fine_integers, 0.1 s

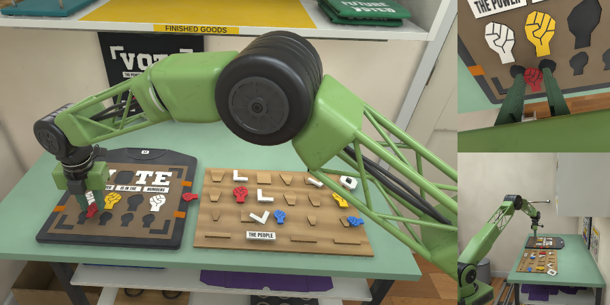R 1063 199 46, 0 0 -100, -84 -55 0, 30. Base. Camera 487 472 648, 42 -67 -61, -84 -54 2
106316,19942,4598,-27620,14921,52,3043,0,0,0

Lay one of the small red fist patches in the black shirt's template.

108256,21198,3398,-27597,15027,59,2977,10,9,-2
